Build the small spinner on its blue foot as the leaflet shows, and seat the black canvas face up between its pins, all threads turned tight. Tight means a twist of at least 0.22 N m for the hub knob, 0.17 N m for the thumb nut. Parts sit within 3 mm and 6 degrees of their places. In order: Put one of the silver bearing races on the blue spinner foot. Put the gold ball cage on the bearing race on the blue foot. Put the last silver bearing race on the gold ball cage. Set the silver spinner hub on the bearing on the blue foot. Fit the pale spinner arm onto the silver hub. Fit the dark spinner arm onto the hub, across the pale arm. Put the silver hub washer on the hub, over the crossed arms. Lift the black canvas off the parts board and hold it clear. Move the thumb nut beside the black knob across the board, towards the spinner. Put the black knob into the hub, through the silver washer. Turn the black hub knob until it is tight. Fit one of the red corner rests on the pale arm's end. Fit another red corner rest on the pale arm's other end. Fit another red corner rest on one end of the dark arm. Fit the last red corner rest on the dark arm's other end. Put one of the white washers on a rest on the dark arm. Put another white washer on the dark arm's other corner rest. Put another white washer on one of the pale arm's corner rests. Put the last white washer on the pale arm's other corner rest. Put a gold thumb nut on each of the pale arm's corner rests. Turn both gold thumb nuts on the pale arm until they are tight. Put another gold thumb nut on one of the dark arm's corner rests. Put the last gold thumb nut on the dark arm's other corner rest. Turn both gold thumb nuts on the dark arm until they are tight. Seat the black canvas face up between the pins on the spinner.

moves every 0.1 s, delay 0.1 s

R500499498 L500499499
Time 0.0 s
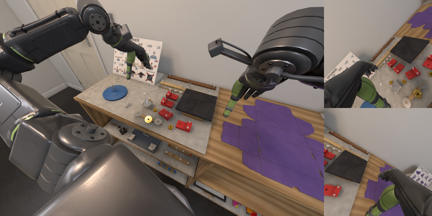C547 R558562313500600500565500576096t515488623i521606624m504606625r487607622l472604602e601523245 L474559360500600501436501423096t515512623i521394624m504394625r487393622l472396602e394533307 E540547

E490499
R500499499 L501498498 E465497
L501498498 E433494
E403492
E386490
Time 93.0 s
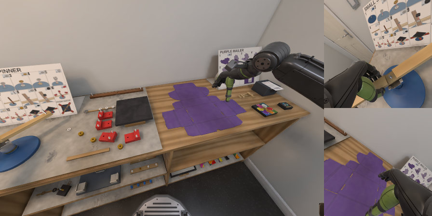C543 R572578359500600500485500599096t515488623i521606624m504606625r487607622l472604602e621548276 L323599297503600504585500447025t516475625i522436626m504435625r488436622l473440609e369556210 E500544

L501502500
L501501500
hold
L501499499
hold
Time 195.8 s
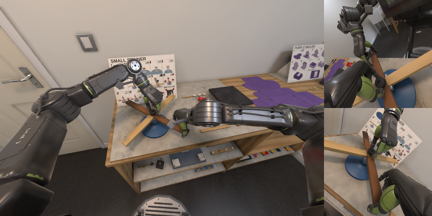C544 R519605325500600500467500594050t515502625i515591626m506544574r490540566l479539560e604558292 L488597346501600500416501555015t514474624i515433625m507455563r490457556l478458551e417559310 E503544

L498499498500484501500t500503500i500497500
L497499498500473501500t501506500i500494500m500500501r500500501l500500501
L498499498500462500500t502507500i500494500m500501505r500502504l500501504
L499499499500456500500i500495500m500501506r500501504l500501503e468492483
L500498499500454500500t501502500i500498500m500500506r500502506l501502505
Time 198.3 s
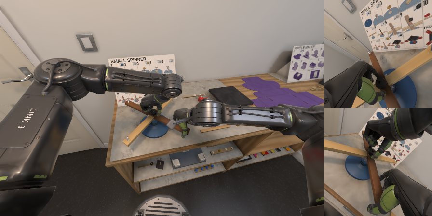C544 R519605325500600500467500594050t515502625i515591626m506544574r490540566l479539560e604558292 L487597345500600500583500444026t515482624i515425625m507456574r490460566l478461560e436536313 E503544

Lt500497500i500505500e504495499
L499499500501500500500t500497500i500505500
L499499499501506500500t500497501i500506500e498493498
L500499499500514500500t500498500i501504499
L499499499500525500500t501489498i502513497m500500498r500500498l501499498
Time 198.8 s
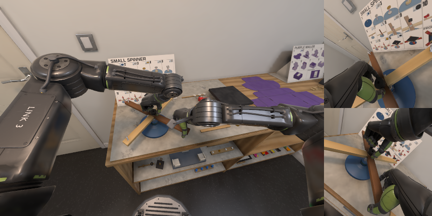C544 R519605325500600500467500594050t515502625i515591626m506544574r490540566l479539560e604558292 L488597346501600501582500443018t515477624i515431626m507456574r490460566l478461560e437533312 E503544

L499499499500536500500t501480494i503521493m500500497r500500497
L499499499500545500500t501477493i503523492m500500497l501500497
L499499499500551499500t501476492i504524491m500500497r500500497l501500497
L499499499500552499500m500500497r500500497
L499499499500552500500t500477493m500500497r500500497l500500498
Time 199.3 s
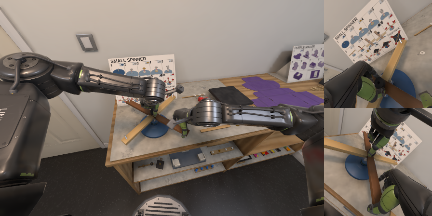C544 R519605325500600500467500594050t515502625i515591626m506544574r490540566l479539560e604558292 L488597346501600500525500403015t516475624i515434625m507456571r490460563l479461556e420532308 E503544

L499499499500550500500m500500497r500500497l500500498e460510483
L499499498500547499500
L499499499500543499500m500500497r500499497l500499498
L499499499500539499500
L499499499500537499500i504525491m500500497l500499498
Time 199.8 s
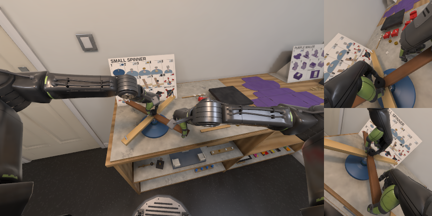C544 R519605325500600500467500594050t515502625i515591626m506544574r490540566l479539560e604558292 L488597346500600500439500421014t517474624i515434625m507456566r490460559l479460553e401538300 E503544

L499499499500536499500r500499498
L499499499500536500500e502528506
L500499499499536500500t499477493m500499499r499499499l500499499e508540510
L500499499499542500500e519543514
L499499499499548500500
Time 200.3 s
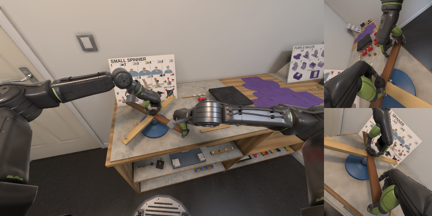C544 R519605325500600500467500594050t515502625i515591626m506544574r490540566l479539560e604558292 L488598346500600501402500478015t516474624i515434625m507456563r490458556l478459551e401551302 E503544

L499499499500549500500
L499499499500544500500
L499499499500528500500
L499499499500511500500
hold
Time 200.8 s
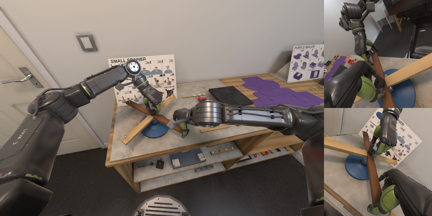C544 R519605325500600500467500594050t515502625i515591626m506544574r490540566l479539560e604558292 L487598346501600500415501552015t516474624i515434625m507455563r490458556l478458551e416559310 E503544

hold
Lt500481494i504522493r500499500
L499499499501498501500t500492498i502509498
L499499499500491501500t500501500i500499500r500501500
L499499499500482500500t500503500i500498500r500501500
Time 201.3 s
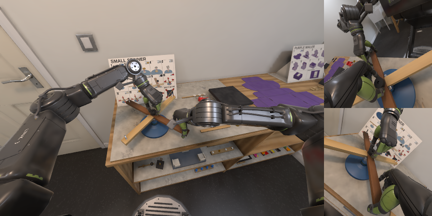C544 R519605325500600500467500594050t515502625i515591626m506544574r490540566l479539560e604558292 L488598346501600500415500553015t515474624i515433626m507455563r490457556l478458551e416559310 E503544

L498499499500470500500t501505500i500496500e473496488
L498499499500459500500t501508500i500493499m500501504r500500503l500501503
L499498500500456500500t500505500i500493499m500501506r500501503e470486484
L500498499500456500500m499500506r500501507l501502506
L501499499500457500500i500499500m499500506
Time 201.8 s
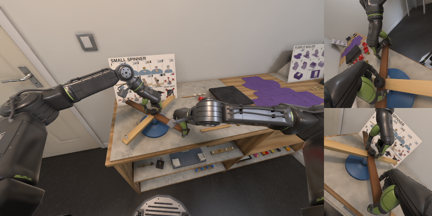C544 R519604325500600500467500594050t515502625i515591626m506544574r490540566l479539560e604557292 L487597346500600500400500496026t515482624i515425625m507456566r490459558l478459553e403555304 E503544

L501499498500459500500m500500505l500500503
L501498499500461499500i500502500m500501504r500500502l500500502e496481496
L500499499500460499500r500500502
L500499499500458500500r500500502
L501499499500457500500l501500501e520488511
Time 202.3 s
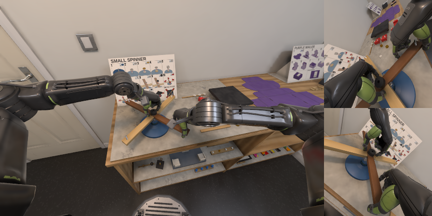C543 R519605326500600500467500594050t515502625i515591626m506544574r490540566l479539560e604558292 L487597346501600500431501428027t515482624i515425625m506457574r490460564l478460558e399546300 E503544

L501498500500453500500
L500499499500446500500
L500499499500442500500e548494521
L501498500499441501500
L501498499499444501500e553487514
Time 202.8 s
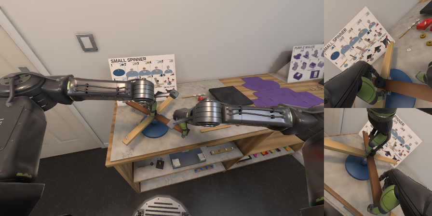C543 R519605326500600500467500594050t515502625i515591626m506544574r490540566l479539560e604558292 L487597346502600501517500401027t515482624i515425625m506457574r490460566l479461559e415542309 E503544

L501500498499450501500e550473506
L499499498500464501500e536473500
L499498498500484500500
hold
hold
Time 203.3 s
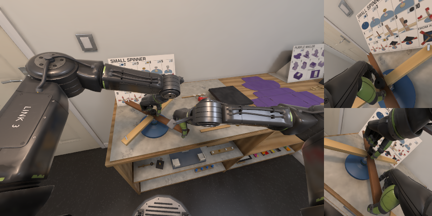C544 R519605325500600500467500594050t515502625i515591626m506544574r490540566l479539560e603558292 L487597346501600501579500439027t515482624i515425625m506457574r490460566l479461559e435532312 E503544

hold
hold
Lt500495500i500504500
L500499499500501500500
hold
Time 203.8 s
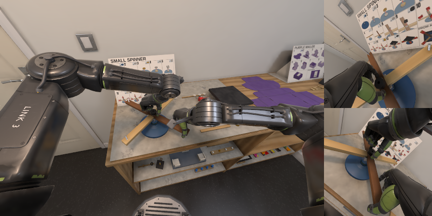C544 R519604325500600500467500594050t515502625i515591626m506544574r490540566l479539560e604558292 L487597346501600501579500439023t515480624i515427625m506457574r490460566l479461559e435533312 E503544

L499499499500502500500t500497500i500503500
L499499499500508500500t500497500i500503500
L500499499501517500500t500497500i500503500
L499499499501530500500t500497500i500503500
L499499499500541500500t500502500i500503500e465494491
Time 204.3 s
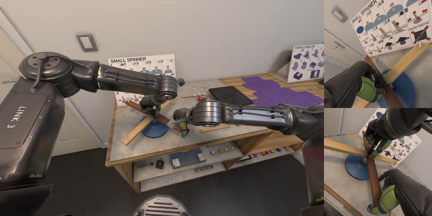C544 R519604325500600500467500594050t515502625i515591626m506544574r490540566l479539560e604558292 L488597346501600501566500425017t516476624i515430625m506457574r490460566l479461559e432532311 E503544

L498499499500550500500t500493499i501507499
L499499499500555500500t500483496i502515496m500500497r500500497l500500498
L499499499500556499500t500475493i503522493e452509482
L499499499500554499500m500500497r500500497l501500497e459505481
L499499499501548499500t500477493i503523493m500500497r500500497
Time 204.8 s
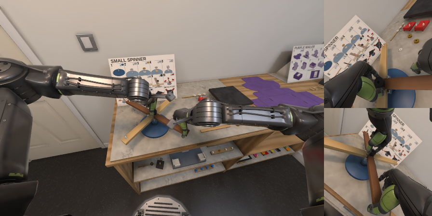C544 R519605325500600500467500594050t515502625i515591626m506544574r490540566l479539560e604558292 L488597346500600500476500403014t517473624i515432625m506457571r490460563l479460557e411533305 E503544

L500499500501540499500m500500497l501499498e481505490
L500499500500536499500m500500497r500500497l500500498
L499499500500535500500i504523492m500500497l500500498
L500499500500535500500m500500497r500499497l500500498e496524503
L500499500500535500500e498537506
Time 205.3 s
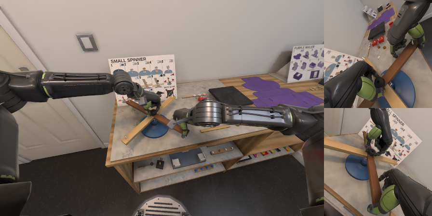C543 R519605326500600500467500594050t515502625i515591626m506544574r490540566l479539560e604558292 L488598346500600501417500445014t517473624i515432625m506457566r490460560l479460554e400537300 E503544

L500499499500537499500t499477492m500499498r500499498l500499498e506544510
Re499501500 L500499499500543500500e517547514
L499499499500549500500m500499498r500499498
L500499499500550500500
L500499499501546500500t499479493i504524492m500499499l500499499
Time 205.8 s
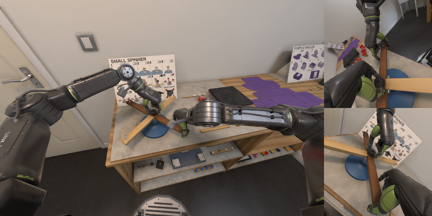C544 R519605325500600500467500594050t515502625i515591626m506544574r490540566l479539560e604558292 L487598346500600500402500521014t516472624i515432625m506456563r490458557l478459552e406558305 E503544

L500498499501530500500
hold
hold
L499498498500500500500
Lt499483495i503520494r499499500
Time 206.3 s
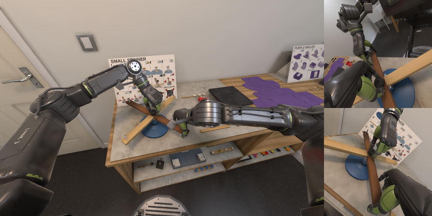C544 R519605325500600500467500594050t515502625i515591626m506544574r490540566l479539560e604558292 L487598346500600500416500554014t516473624i515432625m506455563r490458556l478458551e417559310 E503544

L500499499t500493498i502508498r500499500
L500499499500498500500t500501500i500499500r500501500
L500498499500493500500t500503500i500497500r500501500
L500499499500486500500t500504500i500495500
L499499499501474500500t500507500i500493500m500501505r500501502l500501501
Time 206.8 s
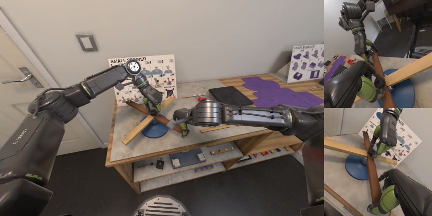C544 R519605325500600500467500594050t515502625i515591626m506544574r490540566l479539560e604558292 L488598346500600500412500547019t516476624i515429625m506455563r490458556l478458551e416559310 E503544

L499499499501464500500t500507500i500496500m500502507r500501506l501502505
L499499499500458500500t499504500m500502508r500501505l500502504e469492484
L500499499500456500500m500500506l501502504
L500498499500457500500m500500504r500500502l500501504
L501498498500458499500r500500502
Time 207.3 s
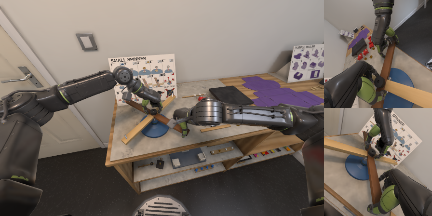C544 R520604325500600500467500594050t515502625i515591626m506544574r490540566l479539560e604558292 L487597346500600501402500478027t515482624i515424625m506457572r490460561l478461556e402555303 E503544

L501499498499459499500r500500502
L500499499499458500500m500500501r500500502l501500502
L500499500500457500500r500500502
L501499499500454500500r500500502
L501499499500450500500
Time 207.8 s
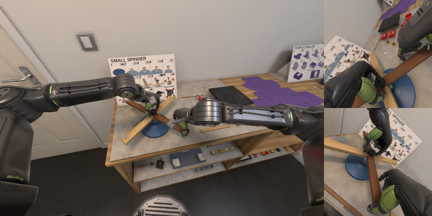C543 R519604326500600500467500594050t515502625i515591626m506544574r490540566l479539560e604558292 L487597346500600500447500415027t515482624i515424625m506457574r490460565l479461560e400549302 E503544

L501499500500448500500
L500499500500447500500
L500499499500447501500e547498519
L500499498499448501500e550483515
L500499498499450501500e547466508
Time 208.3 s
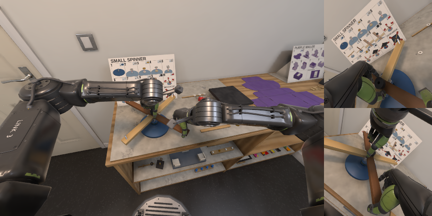C544 R519605326500600500467500594050t515502625i515591626m506544574r490540566l479539560e604558292 L488598346502600501540500408027t515482624i515424625m506457574r490460566l479461560e419548311 E503544

L500499499500454501500e545465503
L500498499500468501500e531477500
L499497499500486500500
L498499499
hold
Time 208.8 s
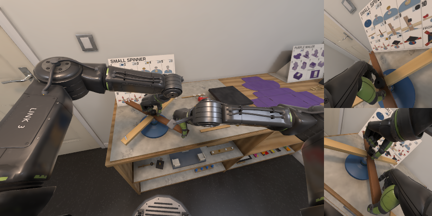C544 R519605325500600500467500594050t515502625i515591626m506544574r490540566l479539560e604558292 L487597346501600501583500445027t515482624i515424625m506457574r490460566l479461560e436535313 E503544

L499499499500500500500
L500499499
Lt500496500i500505500
hold
L499499499500501500500t500496500i500505500
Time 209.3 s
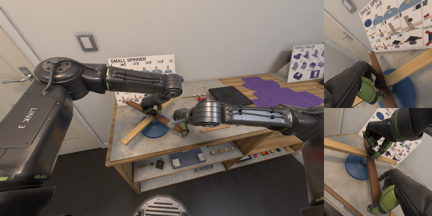C544 R519605325500600500467500594050t515502625i515591626m506544574r490540566l479539560e604558292 L488597346500600501583500445024t515480624i515427625m506457574r490460566l479461560e436536313 E503544

L499499499500502500500t500496500i500505500
L499499499500503500500i500505500
L499499499500508500500t500497500i500505500e497490497
L499499499500515500500t500496500i500501500e493485495
L499499499500527500500i501505499
